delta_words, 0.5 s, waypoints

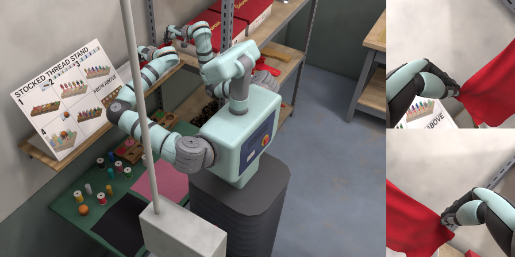R -142 965 1527, -50 83 24, -63 -54 57, 0, tips 14 35 106, 19 43 106, 4 40 106. L -248 959 1370, -43 84 34, 66 54 -52, 0, tips 12 -36 105, 18 -42 106, 3 -40 105. Base. Camera 1544, -2 71 71, 100 2 0

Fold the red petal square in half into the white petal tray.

R down 1 open 1t503528487i497481491m500490494 L down 1t504474488i497517491m501507496 B500500500
